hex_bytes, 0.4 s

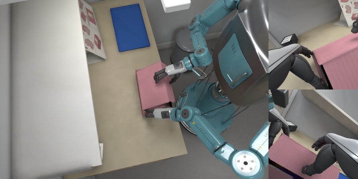R 128 987 416, -38 90 -22, -91 -40 -6, 68, tips 15 5 124, 21 88 126, 4 88 125. L 99 1051 282, -6 93 37, 98 -1 19, 96, tips 16 14 122, 22 -106 124, 4 -106 126. Base. Camera 1135, -2 94 35, 100 2 0

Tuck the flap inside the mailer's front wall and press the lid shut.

7D18509348A07F98065037FF80E8058008008008008008008008008008008008000FD8007EF7FF7F080F7FF800800800800800800
